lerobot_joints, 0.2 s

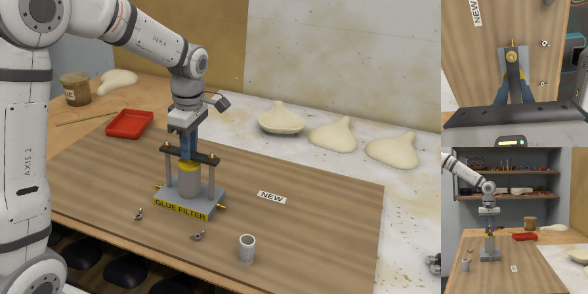R joints 10 10 112 0 58 -99, 493 -79 165, 0 0 -100, -100 2 0, 25. Torso joints 348. Base. Camera -181 -424 657, 79 31 -54, 38 -92 3
{"j1.pos": 10.3, "j2.pos": 10.1, "j3.pos": 112.2, "j4.pos": -0.3, "j5.pos": 57.7, "j6.pos": -99.3, "grip.pos": 22, "t1.pos": 347.9, "forward.pos": 0.0, "left.pos": 0.0, "turn_left.pos": 0.0}

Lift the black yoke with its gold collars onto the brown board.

{"j1.pos": 10.3, "j2.pos": 9.0, "j3.pos": 110.6, "j4.pos": -0.3, "j5.pos": 60.4, "j6.pos": -99.3, "grip.pos": 14, "t1.pos": 348.0, "forward.pos": 0.1, "left.pos": 0.0, "turn_left.pos": 0.0}
